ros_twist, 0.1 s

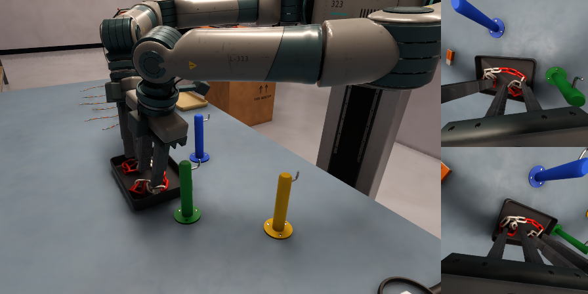R 711 -196 53, 17 30 -94, -6 96 29, 37. L 728 -104 50, 0 -28 -96, 1 96 -28, 37. Camera 975 355 386, -62 -63 -48, -72 69 2

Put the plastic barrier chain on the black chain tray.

right_twist: {linear: {x: -0.015, y: -0.029, z: 0.104}, angular: {x: 0.00, y: 0.00, z: 0.00}}
right_gripper: {position: 0.038}
left_twist: {linear: {x: 0.002, y: 0.024, z: 0.099}, angular: {x: 0.00, y: 0.00, z: 0.00}}
left_gripper: {position: 0.038}
